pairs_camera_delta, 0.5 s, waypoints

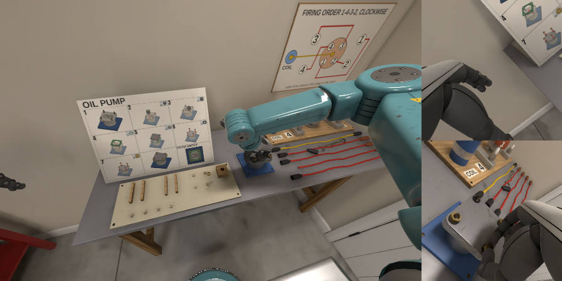R 164 74 522, 0 72 70, 95 -21 22, 4, tips 18 33 106, 18 59 109, 7 45 63. L -473 154 313, 0 71 70, 25 68 -69, 96, tips 15 12 123, 21 -106 124, 4 -106 125. Base. Head -14 44. Camera 480, 0 -71 -70

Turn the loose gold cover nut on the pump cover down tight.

R: position x=+1 y=-1 z=+1 rotation rx=+0.2 ry=-10.3 rz=-10.1 grip=+4 thumb thumb_x=+1 thumb_y=-3 thumb_z=+1 index index_x=-1 index_y=+6 index_z=+0 middle middle_x=+0 middle_y=-2 middle_z=+8 | L: position x=+0 y=+0 z=+0 | base forward=+0 left=+0 turn_left=+0.0
